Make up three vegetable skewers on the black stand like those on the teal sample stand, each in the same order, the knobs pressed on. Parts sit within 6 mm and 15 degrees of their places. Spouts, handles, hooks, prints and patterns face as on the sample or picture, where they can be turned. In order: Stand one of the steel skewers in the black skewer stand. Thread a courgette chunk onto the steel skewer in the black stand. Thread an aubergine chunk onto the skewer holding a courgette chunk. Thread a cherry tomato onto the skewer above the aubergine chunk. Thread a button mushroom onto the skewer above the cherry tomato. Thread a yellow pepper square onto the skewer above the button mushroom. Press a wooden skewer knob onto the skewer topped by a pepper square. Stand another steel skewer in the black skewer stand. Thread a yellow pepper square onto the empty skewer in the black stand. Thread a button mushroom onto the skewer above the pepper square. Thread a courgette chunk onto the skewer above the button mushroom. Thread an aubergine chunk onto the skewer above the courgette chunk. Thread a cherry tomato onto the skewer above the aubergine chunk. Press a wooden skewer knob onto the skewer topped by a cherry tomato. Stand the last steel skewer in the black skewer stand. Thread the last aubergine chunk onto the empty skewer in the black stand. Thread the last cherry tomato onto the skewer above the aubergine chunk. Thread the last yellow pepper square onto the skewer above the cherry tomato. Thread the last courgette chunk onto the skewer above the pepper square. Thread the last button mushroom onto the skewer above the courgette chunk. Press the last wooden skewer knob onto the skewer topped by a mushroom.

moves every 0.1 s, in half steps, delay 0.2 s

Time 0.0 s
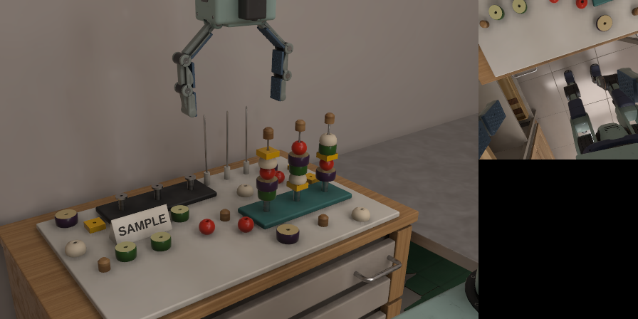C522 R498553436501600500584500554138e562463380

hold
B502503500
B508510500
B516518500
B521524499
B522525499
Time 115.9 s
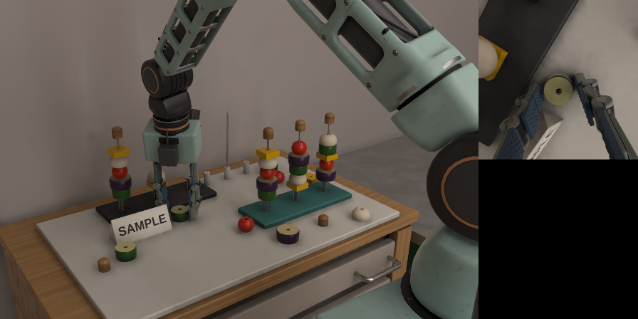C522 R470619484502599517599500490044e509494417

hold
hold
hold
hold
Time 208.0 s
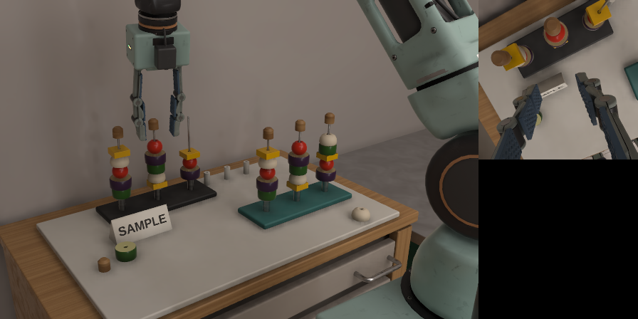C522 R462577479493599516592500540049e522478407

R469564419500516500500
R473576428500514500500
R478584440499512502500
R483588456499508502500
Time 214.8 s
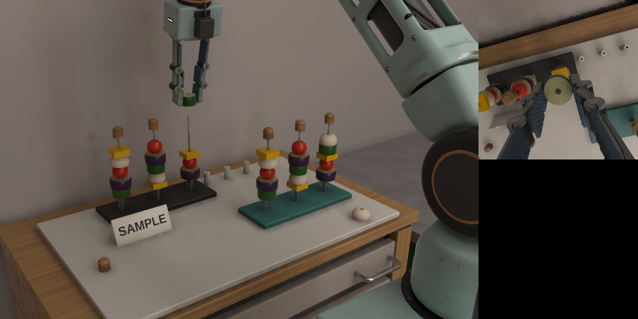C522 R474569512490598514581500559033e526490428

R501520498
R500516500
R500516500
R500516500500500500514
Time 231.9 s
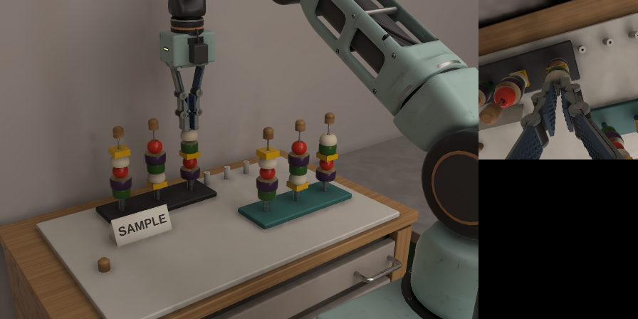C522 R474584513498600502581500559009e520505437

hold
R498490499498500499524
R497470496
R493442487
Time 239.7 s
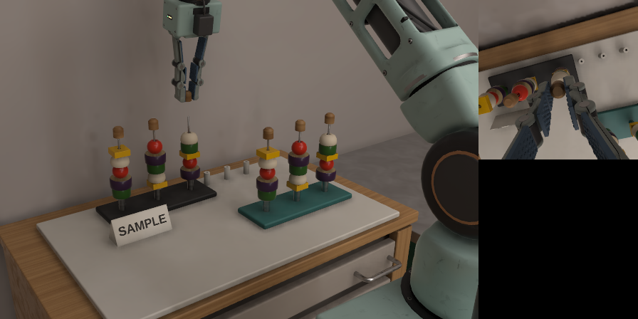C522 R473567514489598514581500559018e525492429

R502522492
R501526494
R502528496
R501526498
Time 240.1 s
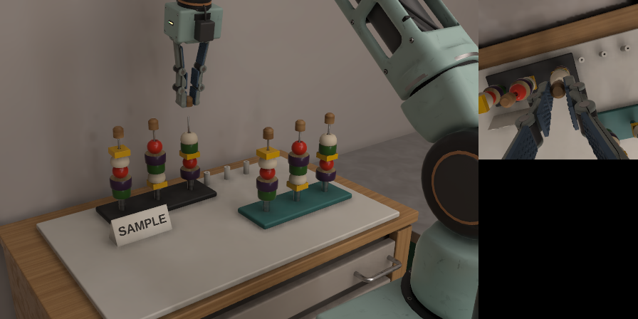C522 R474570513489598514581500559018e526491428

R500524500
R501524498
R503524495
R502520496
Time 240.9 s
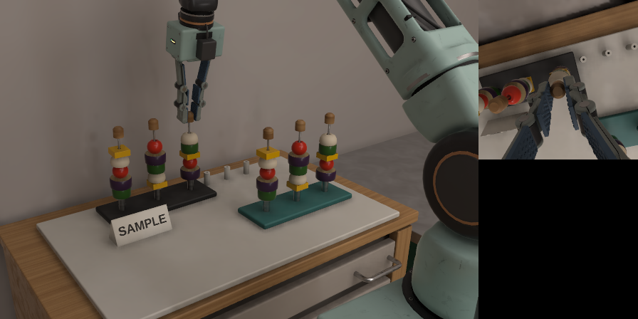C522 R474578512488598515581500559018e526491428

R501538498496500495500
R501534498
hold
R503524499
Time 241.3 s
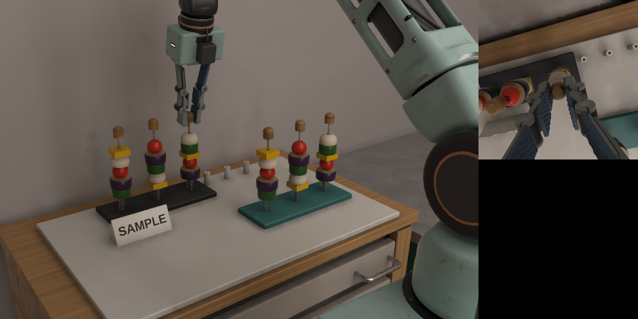C522 R474580512489598516581500559018e525491428

R503512499
R503502499496500498513
R501500498
R500494500
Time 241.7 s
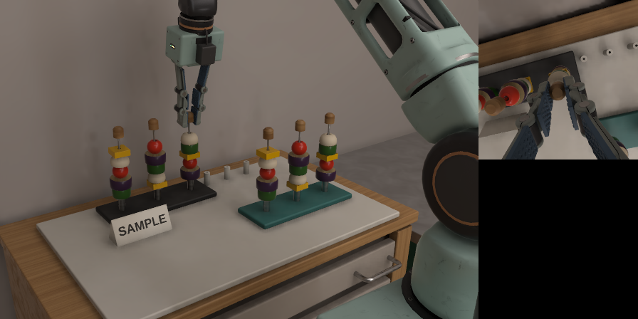C522 R474580512489598515581500559018e525491428

R500478500
R500462500500500500539
R504436497
R507416492
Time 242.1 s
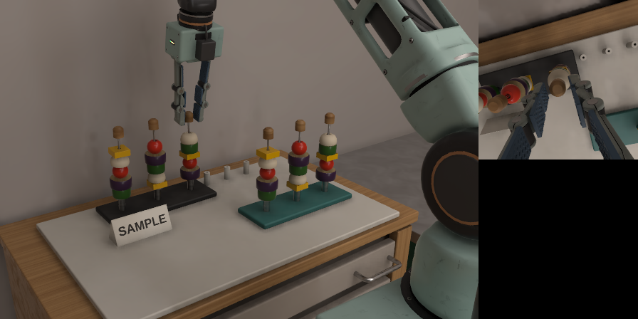C522 R474577512490598514581500559033e525491428

R524414470
R539426446
R548444433
R548460433
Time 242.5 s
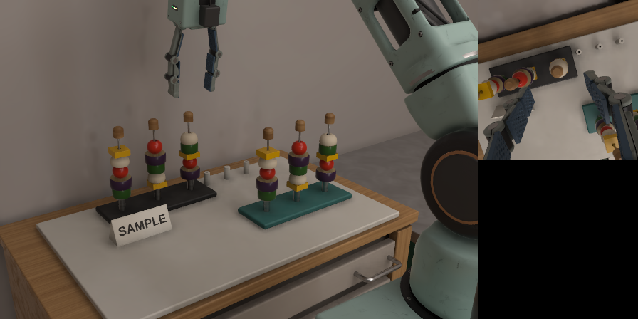C522 R477561508490598514581500559070e528486424

R538476448
R526486466
R510496485
R502500496
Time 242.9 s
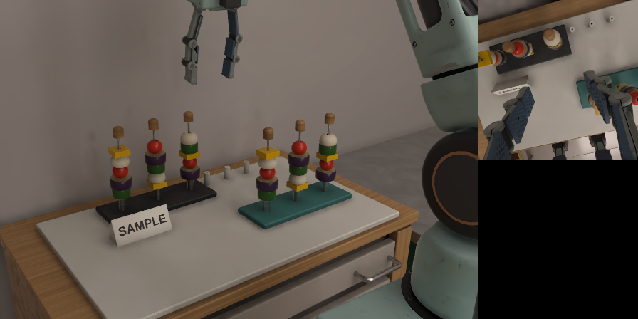C522 R487552495489598515581500559070e538473410

hold
hold
hold
hold
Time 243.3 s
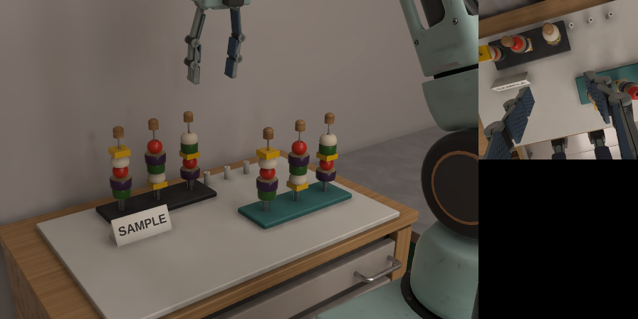C522 R487552494490598514581500559070e539472408

hold
hold
hold
hold
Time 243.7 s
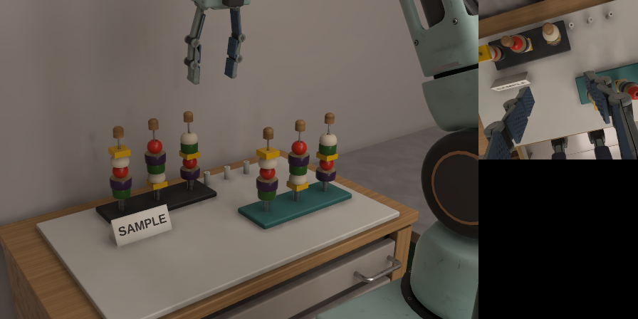C522 R487552494490598514581500559070e539472409

hold
hold
hold
hold
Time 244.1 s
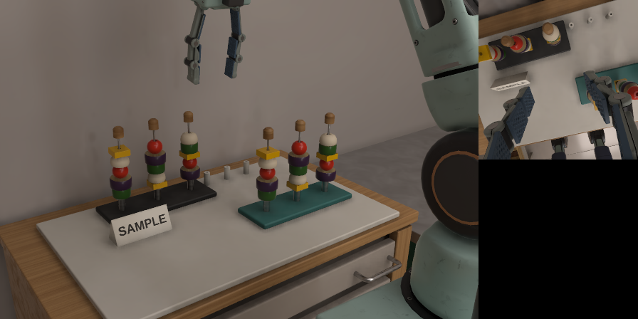C522 R487552494490598514581500559070e539472409

done
